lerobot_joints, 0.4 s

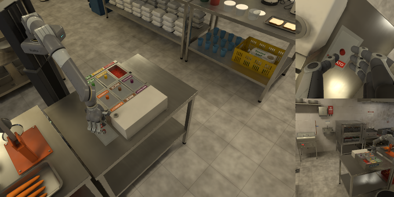R joints 41 73 6 54 -23 53 47, 648 -477 876, 9 -10 -99, -9 -99 10, 33, tips 0 -29 176, 30 27 178, 0 27 178, -30 26 178. Torso joints 890. Base. Camera 1140 -1083 1929, -18 63 -75, 97 22 -5
{"j1.pos": 41.2, "j2.pos": 72.6, "j3.pos": 5.6, "j4.pos": 54.3, "j5.pos": -23.1, "j6.pos": 53.1, "j7.pos": 46.8, "grip.pos": 22, "thumb_x.pos": 0.0, "thumb_y.pos": -29.3, "thumb_z.pos": 176.4, "index_x.pos": 30.3, "index_y.pos": 26.5, "index_z.pos": 177.7, "middle_x.pos": 0.0, "middle_y.pos": 26.9, "middle_z.pos": 178.2, "ring_x.pos": -30.3, "ring_y.pos": 26.2, "ring_z.pos": 177.6, "t1.pos": 890.4, "forward.pos": 0.0, "left.pos": 0.0, "turn_left.pos": 0.0}

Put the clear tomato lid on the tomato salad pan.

{"j1.pos": 40.7, "j2.pos": 74.6, "j3.pos": 5.4, "j4.pos": 52.9, "j5.pos": -22.9, "j6.pos": 52.3, "j7.pos": 47.4, "grip.pos": 21, "thumb_x.pos": 0.0, "thumb_y.pos": -28.9, "thumb_z.pos": 176.3, "index_x.pos": 30.3, "index_y.pos": 25.9, "index_z.pos": 177.7, "middle_x.pos": 0.0, "middle_y.pos": 26.9, "middle_z.pos": 178.2, "ring_x.pos": -30.3, "ring_y.pos": 26.4, "ring_z.pos": 177.6, "t1.pos": 890.3, "forward.pos": 0.0, "left.pos": 0.0, "turn_left.pos": 0.0}
